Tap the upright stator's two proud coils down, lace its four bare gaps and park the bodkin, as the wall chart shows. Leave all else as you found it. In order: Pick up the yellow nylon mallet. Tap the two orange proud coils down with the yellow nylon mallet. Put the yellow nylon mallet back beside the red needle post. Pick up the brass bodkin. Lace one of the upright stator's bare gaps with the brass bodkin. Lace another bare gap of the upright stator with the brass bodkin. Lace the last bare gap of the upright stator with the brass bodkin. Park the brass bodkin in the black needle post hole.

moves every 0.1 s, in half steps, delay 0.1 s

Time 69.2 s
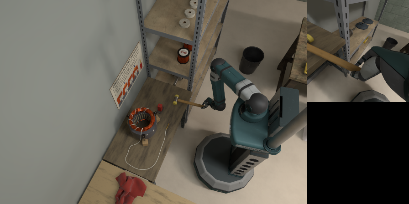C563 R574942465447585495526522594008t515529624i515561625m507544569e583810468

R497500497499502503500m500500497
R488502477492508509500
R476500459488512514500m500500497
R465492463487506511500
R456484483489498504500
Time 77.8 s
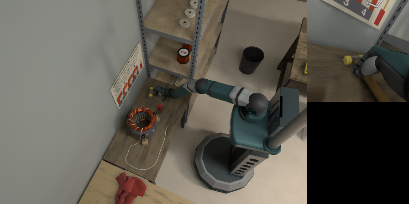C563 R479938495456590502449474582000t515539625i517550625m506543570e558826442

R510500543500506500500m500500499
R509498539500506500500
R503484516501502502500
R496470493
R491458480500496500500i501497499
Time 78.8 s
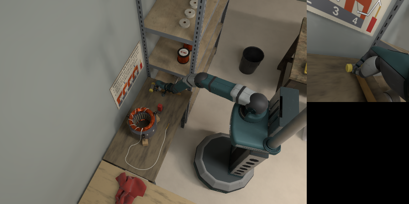C563 R479925500456590503452473583000t515540624i517551625m506543568e556813446

hold
hold
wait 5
Rt500502499i500501500
Rt500490502i499515503m500500501
Rt500474503i498530503m500500503
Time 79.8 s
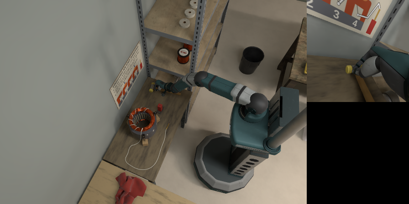C563 R479924499456590503451474583000t515539624i517552626m506543568e556811446

Rt500457501i499549499m500500505
Rt500458498m500500502
Rt500470495i500523496m500500502
Ri500511497m500500502
Rt500495498
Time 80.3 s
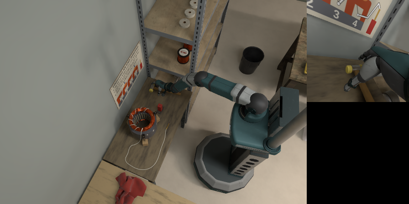C563 R479924499456590503451474583067t515490624i515602625m506543572e556811446

hold
Rt500501501i500499500
R521496493499500498500t500511502i500496502
R555490482501502496500i500493502
R577484471i500491501
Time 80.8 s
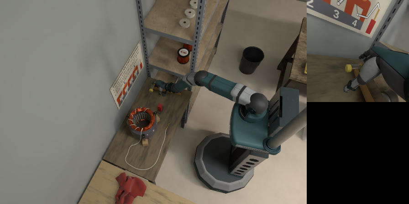C563 R482923498457590503451474583065t515493624i515604624m506543574e556810446

R581486463499504496500t500504500i500495501
R575490459t500503499i500499499
R570494456497502497500t500503500i500498500
R565496456497502497500t500504499i500497500
R559498456494502496500t500506495i500496500
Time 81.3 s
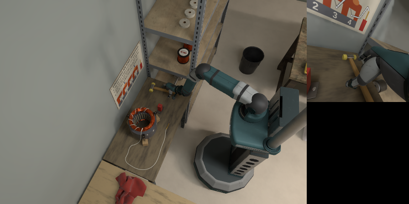C563 R502920489459591503453476585053t515501624i515595626m506543574e557796449

R557502448492502496500t500505494
R554504440493502498500t500504493i500497499
R551508431491502499500t500503494i500496497
R547510426489502499500t500506491i500495495
R539512420487500500500t500506491i499495492
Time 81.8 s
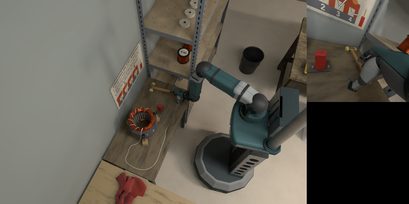C563 R516921474461592498454482587042t515509616i515589624m506543574e557791449

R532516416486500502500t501507492i500496492
R516518419486500502500t501505495i500496492
R502518423487498504500i500496493
R489520428487496504500t500506499i500496492
R478524433485496505500t500505500i501496495
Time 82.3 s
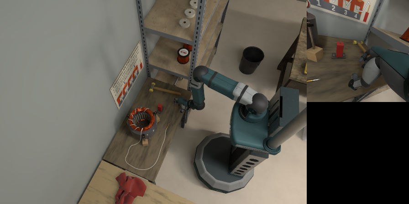C563 R522925454459590487454491588029t517518606i515581612m506543574e552793443

R468528435485496505500i501496497
R462532435485496505500i500495499
R454534435485496505500i500495500
R444536436485494505500i500495500
R453528452489496504500t500496500i501495500
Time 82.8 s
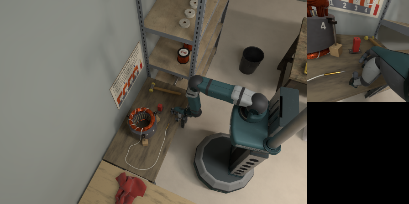C563 R512933437456586474451501587021t516523606i516574607m506543574e545801432

R476512476i501495500
Ri501495500
R500498500i501495500
Ri500495500
Ri500495500
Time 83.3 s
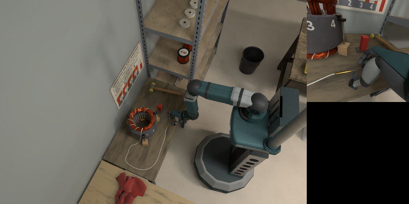C563 R508936432455584470450504586021t516519606i518566608m506543574e543804427

Ri500495500
Ri501495500
Ri501495500
Ri501495500
Ri500495500
